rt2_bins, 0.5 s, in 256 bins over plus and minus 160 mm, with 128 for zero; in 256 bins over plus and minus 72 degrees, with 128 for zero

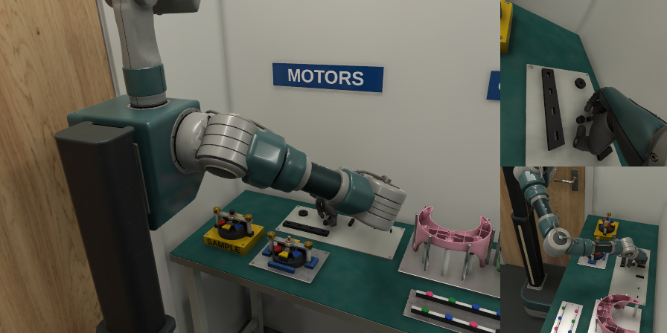R 582 -190 9, 0 0 -100, 69 73 -1, 17, tips 17 25 107, 17 69 108, 7 44 74, -10 40 66, -21 39 59. Base. Camera -541 -541 737, 80 44 -41, 46 -89 -7

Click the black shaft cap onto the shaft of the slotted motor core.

0 128 128 120 128 128 128 210 128 128 128 128 128 128 128 128 128 128 128 128 128 128 128 128 128 128
